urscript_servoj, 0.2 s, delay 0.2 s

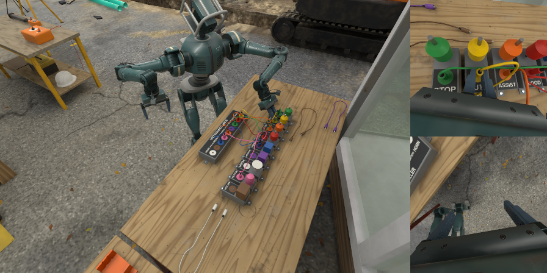R joints 134 75 -114 96 -77 107 -159, 399 -442 235, 0 0 -100, 0 -100 0, 110. L joints 91 37 -99 100 49 -77 87, 588 188 81, 60 20 -77, 29 -96 -2, 13. Torso joints 372. Base. Camera 1296 -569 988, -62 27 -74, 44 90 -4
servoj([2.3448, 1.3109, -1.9971, 1.6761, -1.3462, 1.8735, -2.7834]) # right
rq_move(0) # right
servoj([1.5824, 0.6521, -1.7290, 1.7452, 0.8549, -1.3518, 1.5174]) # left
rq_move(224) # left
set_torso([0.372])
set_base([0.000, 0.000, 0.0000])

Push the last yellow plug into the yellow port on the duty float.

servoj([2.3427, 1.3074, -1.9981, 1.6730, -1.3457, 1.8718, -2.7839]) # right
servoj([1.5589, 0.6512, -1.7355, 1.7385, 0.8306, -1.3348, 1.5286]) # left
rq_move(255) # left
set_base([0.000, 0.000, -0.0002])
